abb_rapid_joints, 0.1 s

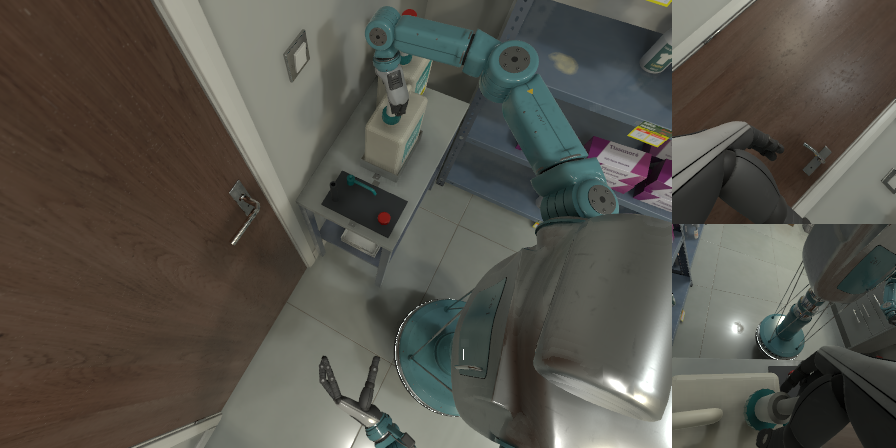R joints 113 55 -110 54 111 -104 -130, 489 -511 329, 16 -31 -94, -61 72 -34, 32, tips 15 15 124, 15 79 125, 6 43 74. L joints -20 48 -20 124 46 21 69, 377 160 261, 35 -93 7, -92 -36 -12, 96, tips 15 12 123, 21 -106 124, 4 -106 125. Torso joints 302. Base. Camera 362 143 1131, 18 -31 -93, -94 -35 -6
T_ROB_R: MoveAbsJ [112.9,55.4,-109.8,54.0,111.2,-103.8,-129.9], vmax, fine, tool0;
T_ROB_R: g_MoveTo 31.7;
T_ROB_R: Set_thumb [15.0,14.5,123.9];
T_ROB_R: Set_index [15.4,79.1,124.9];
T_ROB_R: Set_middle [6.3,43.3,74.0];
T_ROB_L: MoveAbsJ [-19.7,48.1,-19.9,124.1,46.2,20.5,69.4], vmax, fine, tool0;
T_ROB_L: g_MoveTo 96.0;
T_ROB_L: Set_thumb [15.2,11.9,123.1];
T_ROB_L: Set_index [21.2,-105.6,124.3];
T_ROB_L: Set_middle [4.1,-106.2,125.3];
Set_torso [301.8];
Set_base [0.0,0.0,0.0];

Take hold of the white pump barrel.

T_ROB_R: MoveAbsJ [113.5,56.4,-109.5,59.5,105.2,-106.3,-151.1], vmax, fine, tool0;
T_ROB_R: g_MoveTo 31.9;
T_ROB_R: Set_thumb [14.5,14.7,123.9];
T_ROB_R: Set_index [15.4,78.9,124.9];
T_ROB_R: Set_middle [6.3,43.2,74.0];
T_ROB_L: MoveAbsJ [-19.6,48.1,-20.0,124.0,46.2,20.6,69.4], vmax, fine, tool0;
